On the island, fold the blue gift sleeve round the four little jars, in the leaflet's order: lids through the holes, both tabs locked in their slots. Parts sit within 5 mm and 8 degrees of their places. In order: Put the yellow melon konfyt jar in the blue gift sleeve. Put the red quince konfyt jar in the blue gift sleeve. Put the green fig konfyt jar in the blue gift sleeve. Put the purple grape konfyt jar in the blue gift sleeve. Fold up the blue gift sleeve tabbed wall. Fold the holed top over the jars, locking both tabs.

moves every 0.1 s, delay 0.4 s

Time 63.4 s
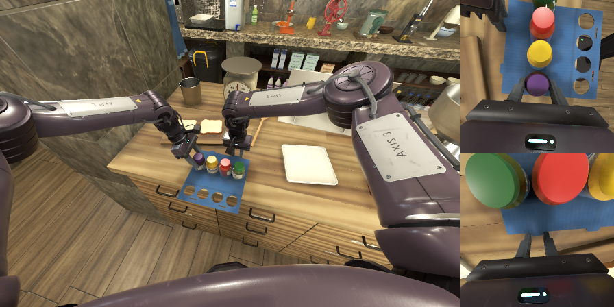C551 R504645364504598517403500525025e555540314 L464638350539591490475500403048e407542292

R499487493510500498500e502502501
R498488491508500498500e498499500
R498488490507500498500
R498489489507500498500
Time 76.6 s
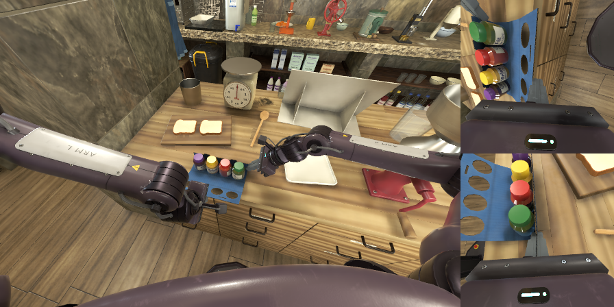C551 R514641344438576520525496597001e611564285 L475634310511590542477544413000e403533288

L507483525487500503500
L507486526492499501500
L507490527
L506494525
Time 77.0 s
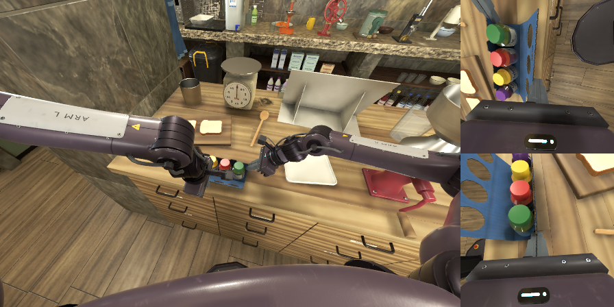C551 R514641344438576520525496597001e611564285 L477624319506597523475524406000e408527289

L506497523
L505501522
L505504521e517502506
L504507518500500500500
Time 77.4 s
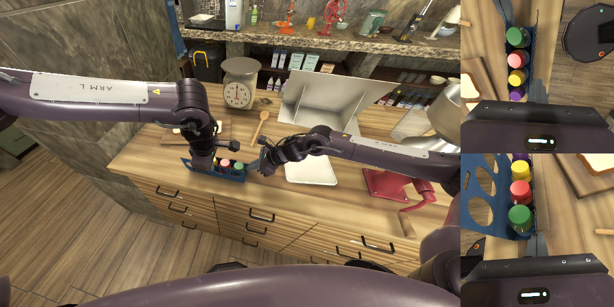C551 R514641344438576519525496597001e611564284 L480619331504599513475514404000e415526291

L503509515499500501500
L503511512497500501500
L502513511496500501500
L501513508496500501500
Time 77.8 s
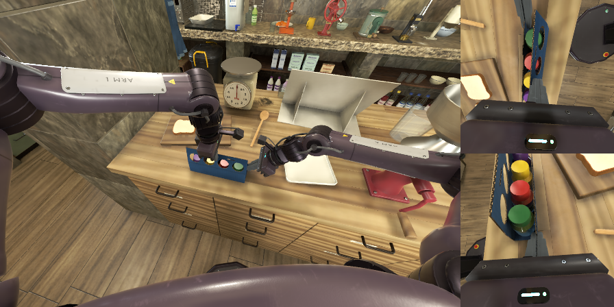C551 R514641344438576519525496597001e611564284 L483619341504599513475514404000e421527294

L501512506496500501500
L500511506495500501500
L501509506494500501500
L501507507
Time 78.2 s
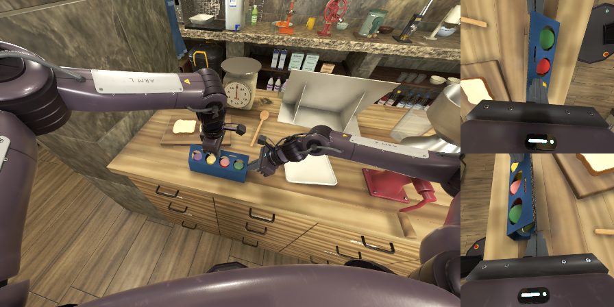C551 R513641344438576519525496597001e611564284 L484624347503600508475509404000e429531297

L501506506
L500505504
L500504502501500500500
R499501499499499500500 L499503499
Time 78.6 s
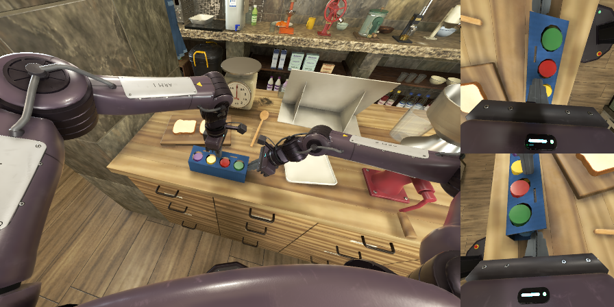C551 R513641344438576519525496597001e611564284 L485628350501600500475500403000e436535298

R499501499498499500500 L498501497
R499501499498499500500 L498501494
R500501499498500500500 L498502493
L498501494
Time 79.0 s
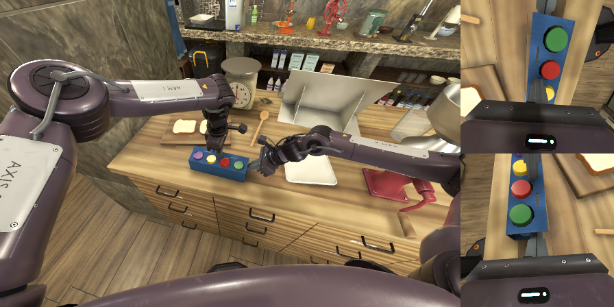C551 R513641344438576519525496597001e611564285 L485630352500600500475500403000e437536299

hold
hold
hold
L499502499
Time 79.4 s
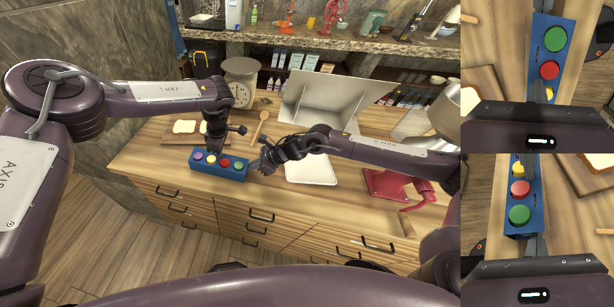C551 R514641344438576517525499597001e611564285 L485631350501600501475501403000e435536298

L499504499
L499506499
L499505500
L499503500
hold
